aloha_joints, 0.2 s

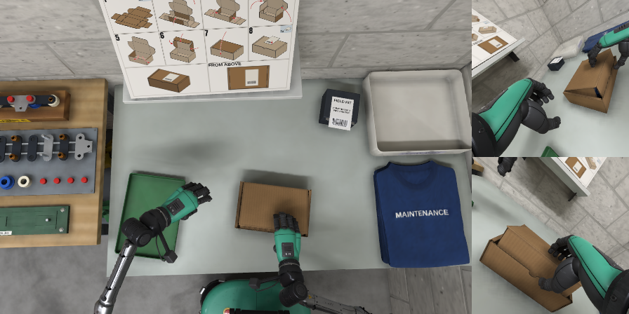R joints 39 28 -58 122 -7 -83 61, 492 -19 113, 39 3 -92, 92 5 39, 58, tips 15 11 124, 21 85 125, 4 84 125, -13 82 122, -28 84 109. L joints 47 58 -32 97 96 -57 -26, 555 221 188, 13 -31 -94, -67 68 -31, 40, tips 15 -19 125, 21 -75 126, 4 -74 125, -12 -75 121, -27 -77 109. Torso joints 271. Base. Camera 494 112 1211, 20 1 -98, 3 -100 0
[0.819, 1.019, -0.562, 1.690, 1.683, -0.996, -0.453, 0.42, 0.015, -0.019, 0.125, 0.021, -0.075, 0.126, 0.004, -0.074, 0.125, -0.012, -0.075, 0.121, -0.027, -0.077, 0.109, 0.683, 0.487, -1.017, 2.130, -0.130, -1.441, 1.066, 0.61, 0.015, 0.011, 0.124, 0.021, 0.085, 0.125, 0.004, 0.084, 0.125, -0.013, 0.082, 0.122, -0.028, 0.084, 0.109, 0.271, 0.000, 0.000, 0.000]

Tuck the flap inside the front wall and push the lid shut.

[0.819, 1.020, -0.562, 1.691, 1.684, -0.996, -0.453, 0.42, 0.015, -0.019, 0.125, 0.021, -0.075, 0.126, 0.004, -0.075, 0.125, -0.013, -0.075, 0.121, -0.027, -0.077, 0.109, 0.707, 0.449, -0.969, 2.109, 0.016, -1.526, 1.006, 0.63, 0.015, 0.009, 0.124, 0.021, 0.086, 0.125, 0.004, 0.084, 0.125, -0.013, 0.084, 0.122, -0.028, 0.087, 0.109, 0.271, 0.000, 0.000, 0.000]
